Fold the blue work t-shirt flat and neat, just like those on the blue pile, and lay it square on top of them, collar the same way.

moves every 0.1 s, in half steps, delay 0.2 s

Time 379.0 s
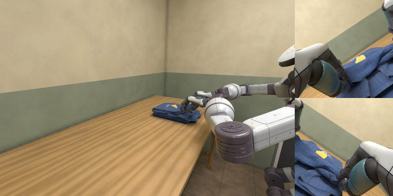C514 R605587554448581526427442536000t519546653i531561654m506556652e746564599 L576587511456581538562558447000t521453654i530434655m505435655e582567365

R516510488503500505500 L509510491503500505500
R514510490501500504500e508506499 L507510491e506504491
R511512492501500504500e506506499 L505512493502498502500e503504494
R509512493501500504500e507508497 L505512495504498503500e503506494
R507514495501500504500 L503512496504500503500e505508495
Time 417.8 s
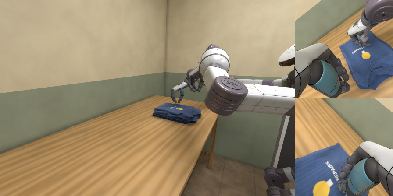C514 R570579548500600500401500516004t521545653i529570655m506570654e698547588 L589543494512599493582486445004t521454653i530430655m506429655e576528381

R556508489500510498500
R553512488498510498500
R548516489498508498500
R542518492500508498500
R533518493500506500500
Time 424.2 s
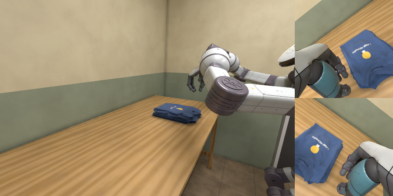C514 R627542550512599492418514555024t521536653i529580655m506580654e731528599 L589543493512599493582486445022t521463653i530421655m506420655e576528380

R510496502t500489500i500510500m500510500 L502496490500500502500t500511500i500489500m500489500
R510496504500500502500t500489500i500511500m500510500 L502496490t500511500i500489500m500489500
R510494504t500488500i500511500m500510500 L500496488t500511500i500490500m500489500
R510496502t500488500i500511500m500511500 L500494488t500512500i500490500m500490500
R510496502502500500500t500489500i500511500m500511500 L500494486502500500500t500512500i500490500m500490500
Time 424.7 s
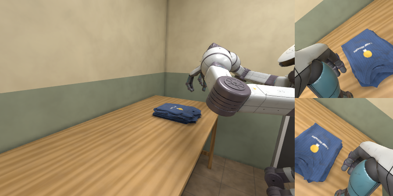C514 R629541550511599492417514555058t521519653i529597655m506597654e733528599 L589541490511599493583487445058t521480653i530402655m506402655e577528377

R510494502t500489500i500511500m500511500 L500494486t500511500i500489500m500489500
R512494502t500489500i500510500m500511500 L500496486t500511500i500489500m500489500
R512494502t500489500i500510500m500511500 L500494486t500511500i500489500m500489500
R512496504t500489500m500511500 L500494486t500511499i500492500m500489499
R512494504t501490499i500510499m500511500 L501494484500500502500t500510499i500494500m500489500
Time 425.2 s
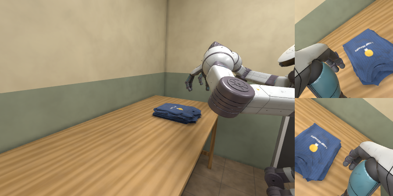C514 R632540551511599493417513555094t521501653i530616655m506615655e736527600 L589540487511599494583488445093t521499654i530385655m506385655e577528374

R512494502502500502500t501493499i500508499m500508500 L501494484t501508499i500494499m500492500
R512494502 L501494484i500494499
R514494502 L501494484
R514494502t500499500 L500494486
R512494502 L500494486500500500500
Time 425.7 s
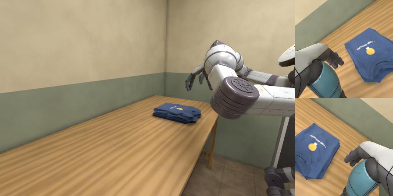C514 R635538551510599494417512555119t522487652i530629654m506630655e739527600 L589538482510599494583488445119t522513652i530372654m506370655e578528370

R512494504 L501494484
R512494502 L501494484502500502500
R512494502 L501494484e505494479
R512494502502500502500 L501494484
R512494502 L500494486
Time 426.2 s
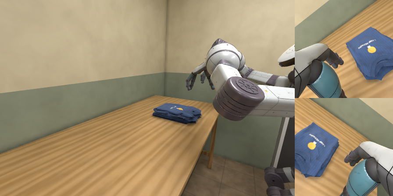C514 R638537552510599494417512555119t522486652i530629654m506630655e742527600 L589537478509599494583489445119t522514652i530372654m506370655e579528366

R512494504e516492501 L500494486
R512494504 L500494486
R512494502 L500496486
R510496502 L500496488
R508496501 L500496490500500502500
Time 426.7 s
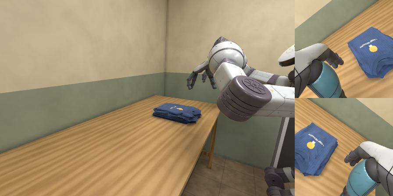C514 R642535553508599494417510555119t522486652i530629654m506630655e746526601 L590535474509599495583490445119t522514652i530372654m506370655e580526361

R508496501 L500496490
R510496502 L502496488
R510496502502500502500 L502496490
R508496501 L499496492
R506498503 L499496492
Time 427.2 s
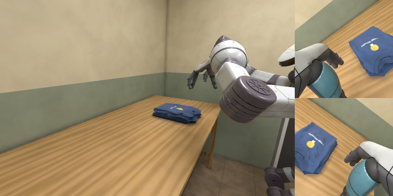C514 R644534553509599494417510555119t522486652i530629654m506630655e748525601 L590534471508600495583491445119t522514652i530372654m506370655e581526358

R504498501 L499496492
R504498501 L501498494502498500500
R504498501 L501498494
R504498501 L501498496500500500500
hold
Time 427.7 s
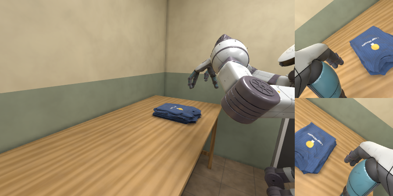C514 R646533554507600495417509555119t522486652i530629654m506630655e750525601 L590533469508600495583491445119t522514652i530372654m506370655e582526356

hold
hold
hold
hold
hold
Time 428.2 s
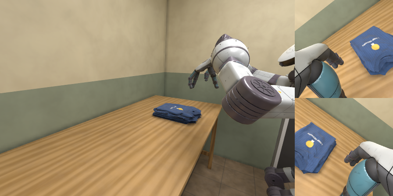C514 R646533554508600495417509555119t522486652i530629654m506630655e750525601 L590533468508600495583491445119t522514652i530372654m506370655e582526356

hold
hold
hold
hold
hold
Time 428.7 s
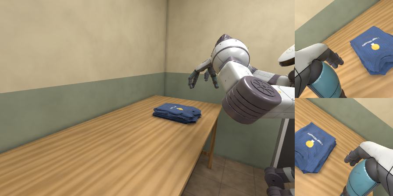C514 R646533554508600495417509555119t522486652i530629654m506630655e750525601 L590533468508600495583491445119t522514652i530372654m506370655e582526356

done
